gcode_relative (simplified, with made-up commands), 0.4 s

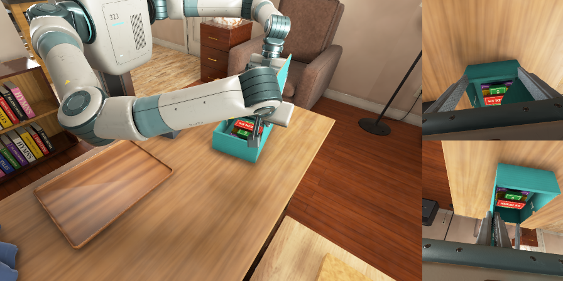R 733 -106 149, -5 70 -71, -100 -6 1, 7. L 649 100 88, 1 -26 -97, 100 6 0, 118. Base. Camera 840 -640 522, -36 67 -66, 87 49 2

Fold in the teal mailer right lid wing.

T1 G91 G1 X1.4 Y-6.3 Z0.5 A-0.3 B0.2 C-0.3 S46.5
T2 G91 G1 X0.0 Y0.0 Z0.0 A0.0 B0.0 C0.0 S118.5
M100 (base) 0.0 0.1 0.1
